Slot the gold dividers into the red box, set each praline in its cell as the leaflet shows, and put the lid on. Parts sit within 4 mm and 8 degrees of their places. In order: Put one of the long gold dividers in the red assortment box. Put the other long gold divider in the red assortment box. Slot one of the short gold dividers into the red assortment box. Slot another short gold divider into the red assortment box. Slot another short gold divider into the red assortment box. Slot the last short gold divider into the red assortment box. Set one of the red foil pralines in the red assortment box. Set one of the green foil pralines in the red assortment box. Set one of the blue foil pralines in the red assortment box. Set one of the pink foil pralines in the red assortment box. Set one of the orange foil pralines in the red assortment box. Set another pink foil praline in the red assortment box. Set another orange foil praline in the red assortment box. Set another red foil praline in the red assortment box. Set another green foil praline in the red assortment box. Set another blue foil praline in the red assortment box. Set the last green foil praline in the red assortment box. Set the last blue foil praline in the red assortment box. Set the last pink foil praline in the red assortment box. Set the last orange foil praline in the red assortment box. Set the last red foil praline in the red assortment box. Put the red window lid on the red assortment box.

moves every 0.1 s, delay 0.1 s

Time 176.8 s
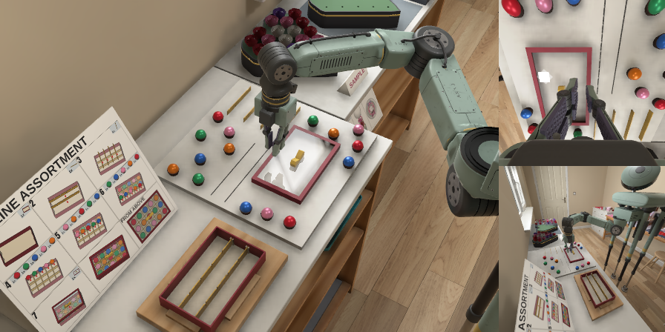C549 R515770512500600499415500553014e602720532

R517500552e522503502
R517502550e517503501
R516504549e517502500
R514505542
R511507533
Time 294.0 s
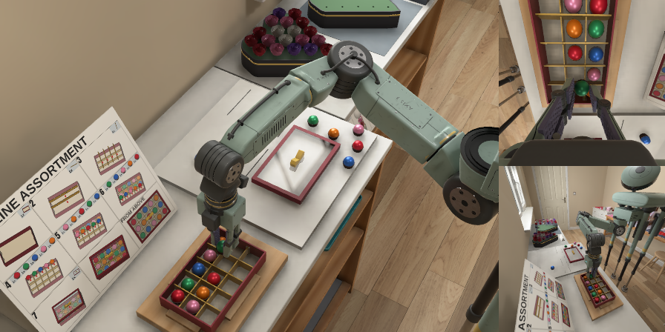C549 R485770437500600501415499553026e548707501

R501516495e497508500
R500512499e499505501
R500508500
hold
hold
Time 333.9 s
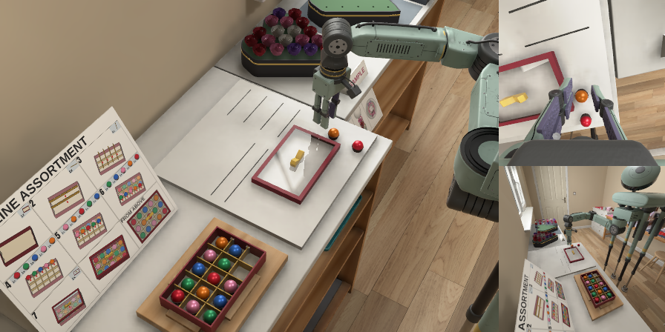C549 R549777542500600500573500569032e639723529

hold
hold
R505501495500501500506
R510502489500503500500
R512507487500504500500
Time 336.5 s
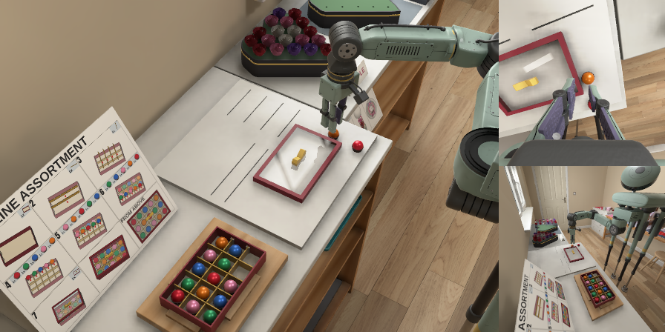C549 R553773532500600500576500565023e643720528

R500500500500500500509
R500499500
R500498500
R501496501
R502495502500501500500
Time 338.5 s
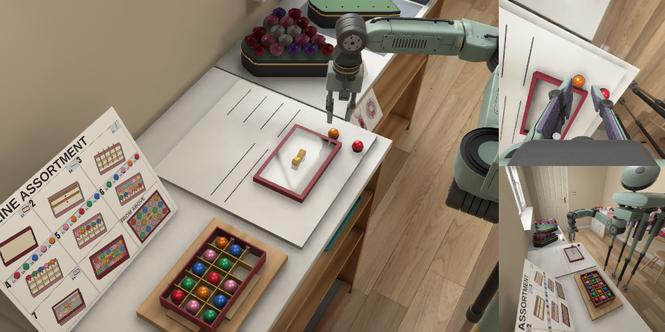C549 R556771537500600500599500483032e646714525

R502501503500517500500
R502501503500518500500
R502501502500518500500
R502501502500518500500e502495498
R502502502500518500500
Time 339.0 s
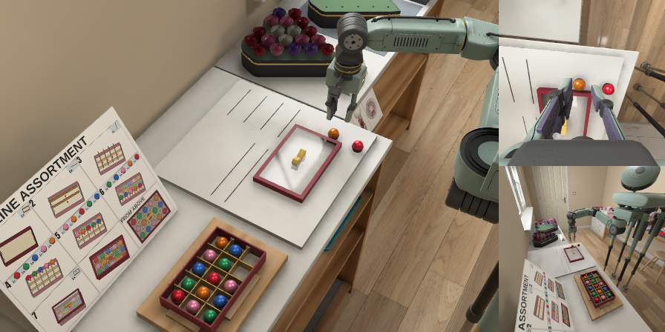C549 R557771538500600500588500452032e647712524

R502502502500518500500
R502503502500517500500
R502505502500513500500e502496498
R501507502500508500500
R501508502
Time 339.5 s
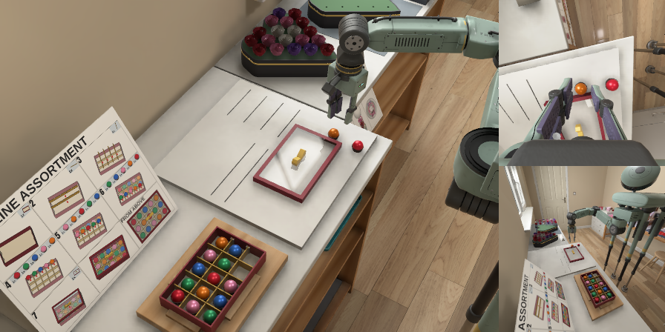C549 R558773539500600500570500429032e647710523

R500508501500501500500
R500508500
R500507500
R500506500
R500504500
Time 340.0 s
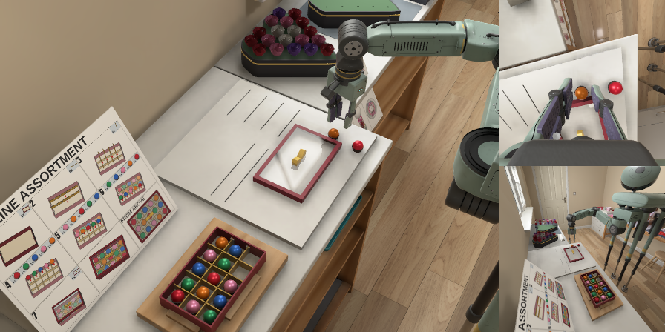C549 R558777539500600500569500427032e647712524

hold
R500501500
hold
hold
R496501496500502500506
R492503492500505500500
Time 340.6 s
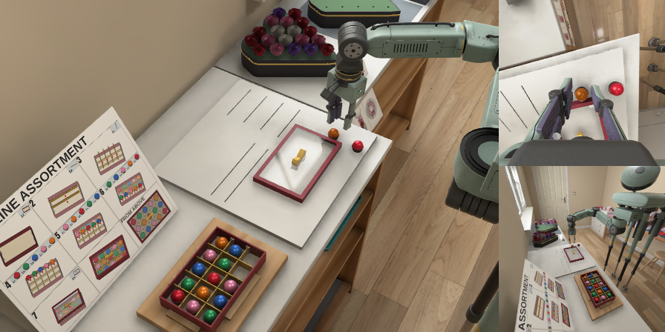C549 R558778539500600500568500427032e647713524

R490508491500506500500
R491512492500506500500
R495512494500505500500
R498508498
R500504500
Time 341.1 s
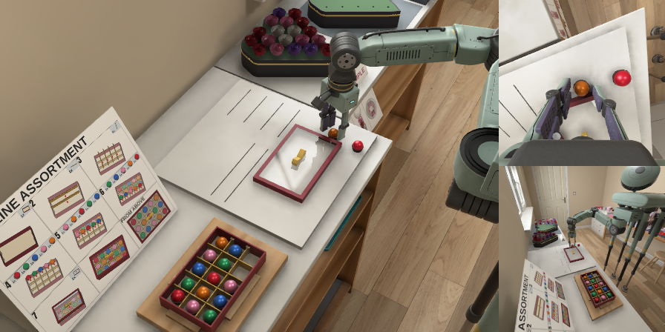C549 R554783535500600500561500421038e644714526

hold
hold
hold
R500500500500500500486
hold
hold
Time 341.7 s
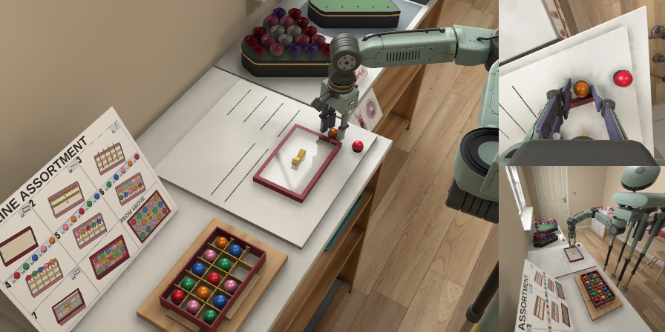C549 R554783535500600500561500421034e644714526

hold
hold
hold
R500496500500500500497
R500490500
R499483499e500488497
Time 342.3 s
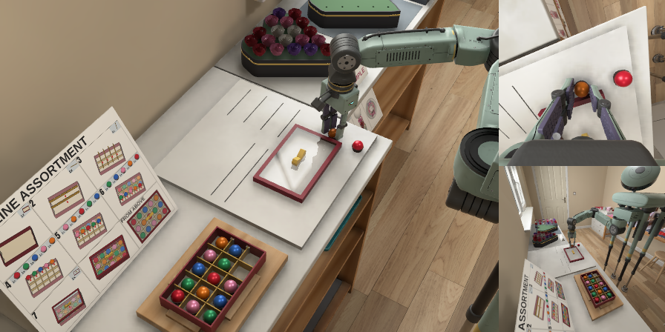C549 R554783535500600500561500421026e644714526

R498477496500499500500
R495477491500498500500
R492480486500497500500
R489484480500494500500
R485487473500490500500
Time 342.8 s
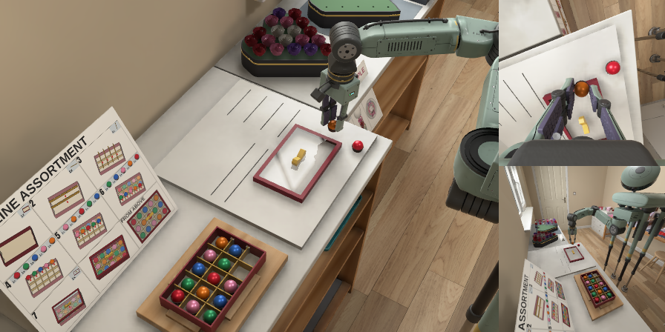C549 R552772532500600500563500422026e643708525

R482492468500487500500e482494504
R480495465499484500500e479495505
R480498463499482500500e476496505
R480499463500481500500e473500506
R480500463500481500500e472501506
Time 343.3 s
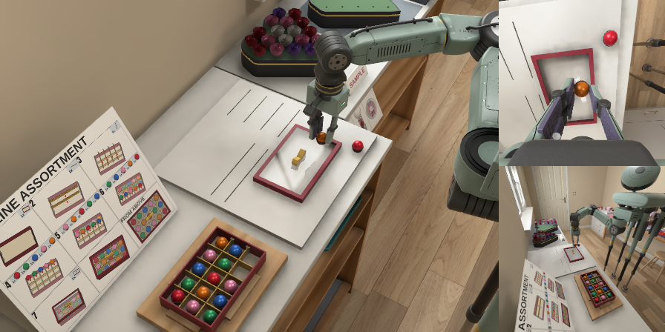C549 R543768515500600500581500441026e632705527

R479500463499481500500e470501505
R479500463499481500500e467499503
R480500464500482500500
R480500463500481500500
R480500462499481501500
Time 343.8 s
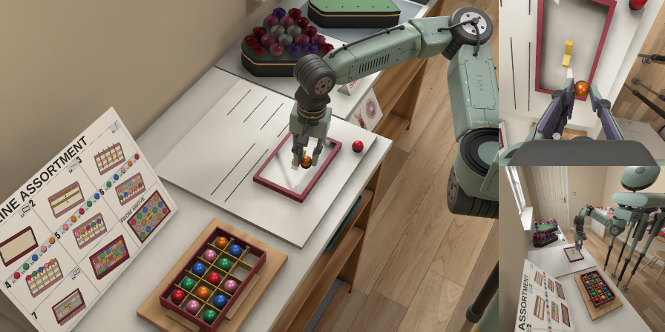C549 R532768495500600500596500473026e615705529

R480500464499482501500
R480500464500481500500e461499495
R480500463500481500500e460498492
R480500463500482500500e461500491
R479500463499481500500e460502489
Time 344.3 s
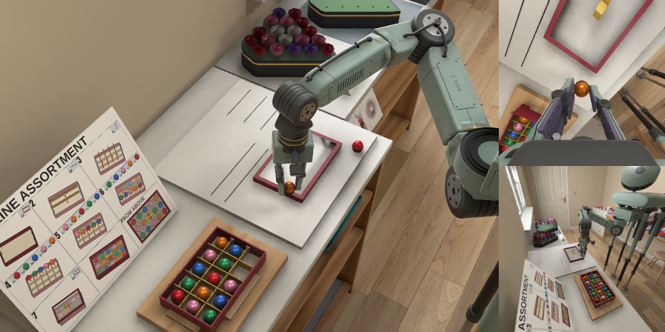C549 R521768475500600501600500508026e594705527

R479500463499481501500
R480500463500482501500
R480500463500481501500
R479500464500481500500
R479500463500481500500e463502478
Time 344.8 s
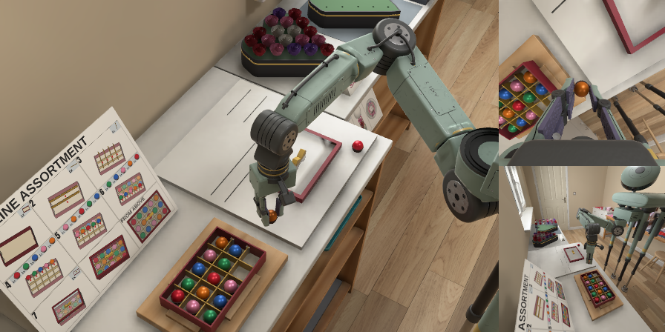C549 R509768455500600500591500542026e572707520

R479501461499483501500e465501476
R478503458499485501500e464503473
R479506462500489500500e467505473
R483510470500494500500e474505477
R488513479
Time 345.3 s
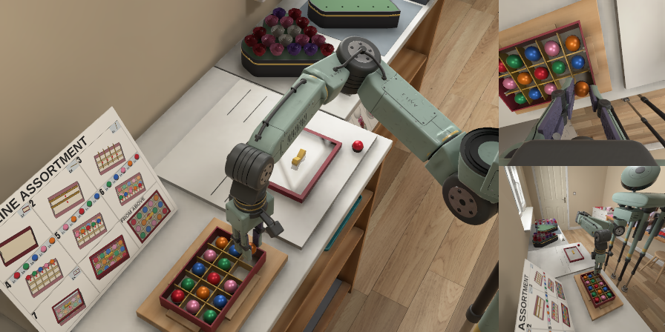C549 R498769434501600500574499567026e552709506

R494515489
R498515496
R500513500500500501500
R500508500
hold
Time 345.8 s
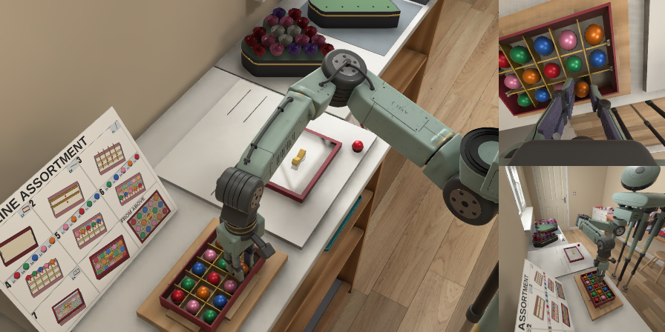C549 R495777428500600500573499568026e547712502

R500500500
hold
hold
R500500500500500500506
hold
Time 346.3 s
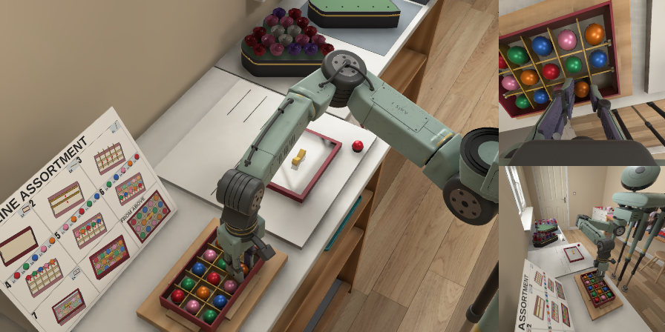C549 R495778428500600500573500568026e547713502

hold
hold
R500496500
R500490500
R502486504
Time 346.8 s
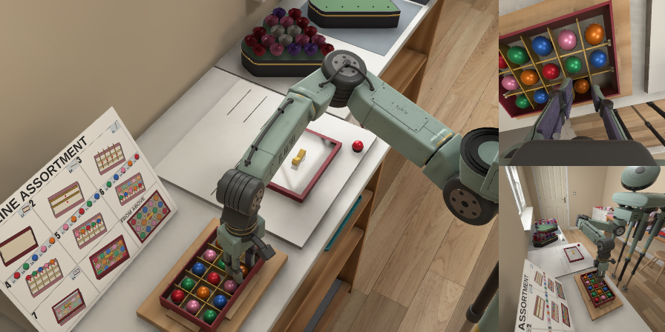C549 R495777428500600500573500568032e547713502

R507487511
R515489522e521493519
R523493534500499500500e532494528
R528496542e540498533
R532498547500499499500e546501535
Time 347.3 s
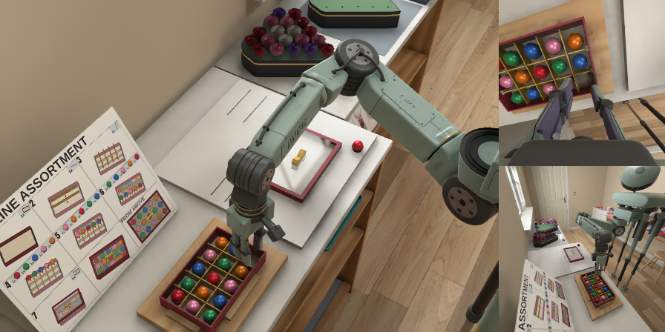C549 R500771437499600500573500569032e555709509

R532499546500498499500e548503532
R532500547e550506529
R531501547500499499500e552506525
R531501546500498499500e553506521
R531500546e556507518
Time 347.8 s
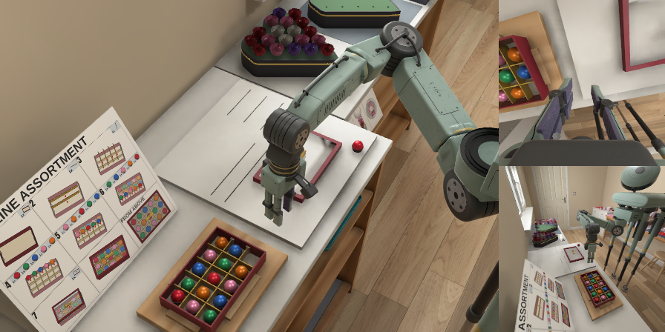C549 R518770462499600500571501570032e582711526

R531500546500499499500e555508513
R532501547500499499500e556510509
R532500547501498499500e556510506
R531500546e554510502
R531500546500499500500e551510497
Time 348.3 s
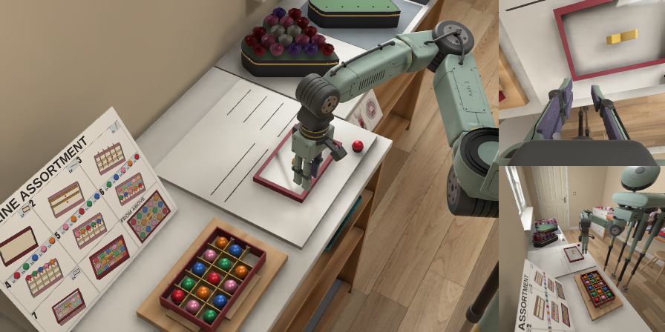C549 R535770487500600500569501572032e613717532

R530500546500498500500e549509494
R531500547
R532501547501499499500
R531502546501499499500
R528504543e533507489
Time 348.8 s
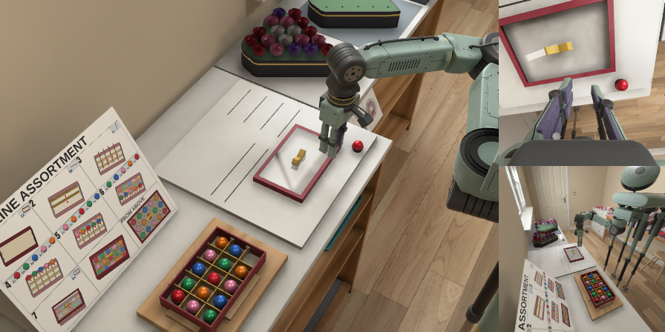C549 R552771512499600499567501574032e640723529

R523507536e526505490
R517511526
R510514516
R505514507
R501510502
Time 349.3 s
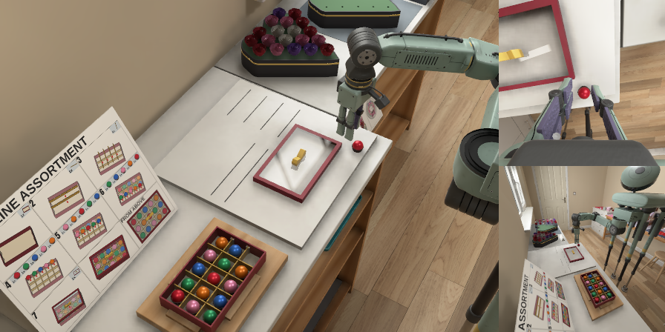C549 R563775529500600500567500575032e653728524

R500505500500499500500
R500502500
hold
hold
R505501496500499500506
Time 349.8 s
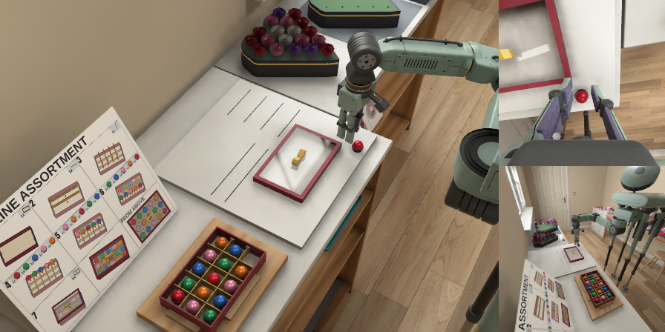C549 R564778529500600500566500575032e653729524

R510502491500498500500
R513507489500496500500
R511512490500496500500
R507512493
R503509497500499500500
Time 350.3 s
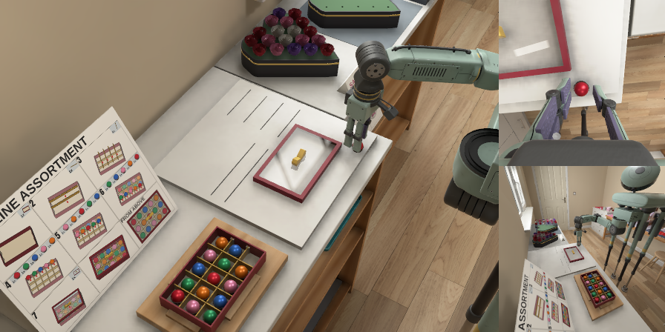C549 R569782525500600500562500578038e658732522

R501505500
hold
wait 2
R500500500500500500486
hold
hold
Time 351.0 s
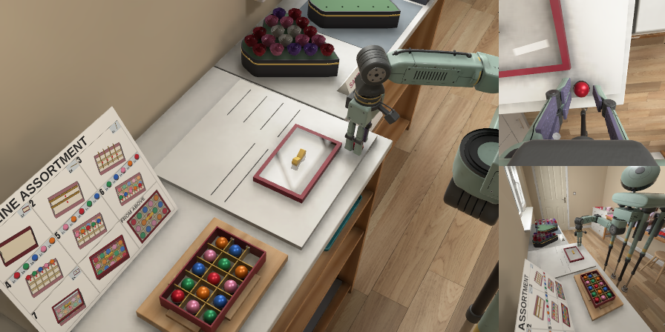C549 R569783525500600500562500579037e659733521

hold
hold
hold
R500496500500500500496
R500490500
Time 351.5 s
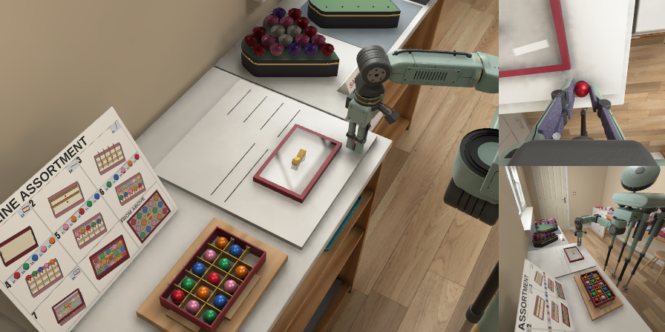C549 R569783525500600500562500579027e659733521

R499484499e497489501
R497479497e495486502
R494478493e493485503
R491480489
R487484484
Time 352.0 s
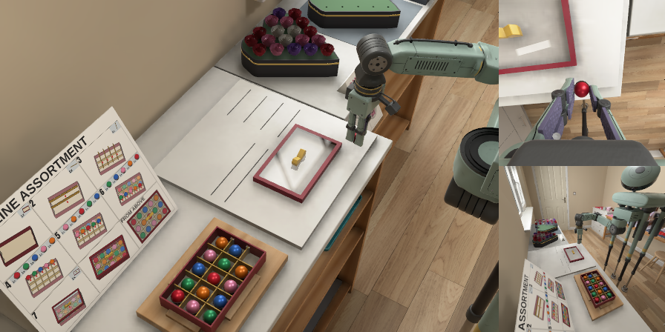C549 R567774523500600500562500579026e657728522

R483487478500499500500
R479491473
R475494468499499500500e470487511
R471497463499498500500
R468499460
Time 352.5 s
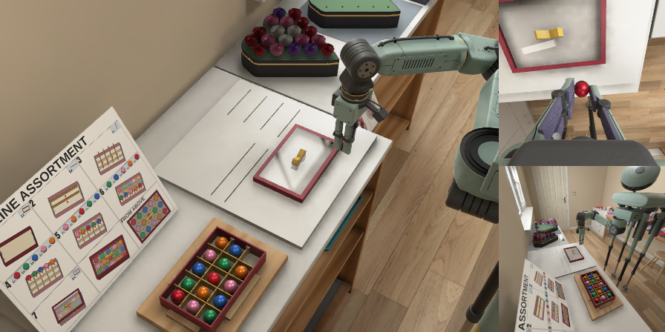C549 R556768509500600500561500580026e645722527

R468500458500498500500
R468500458e449487507
R467500458499498501500e450487504
R467500459499498501500
R467500457
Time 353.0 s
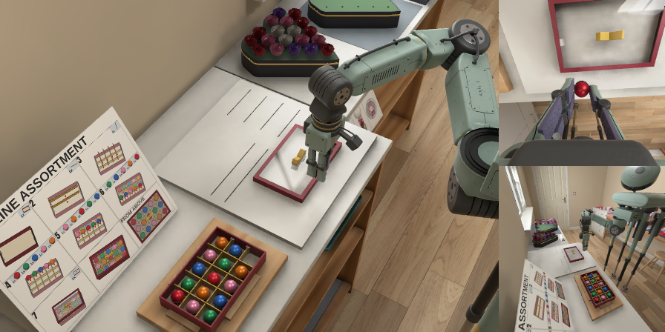C549 R538768486500600500558500582026e619715532

R467500458500498500500
R467500458e444491489
R467500458499498501500e447491485
R468500459e450493482
R467500459500498501500e450495479
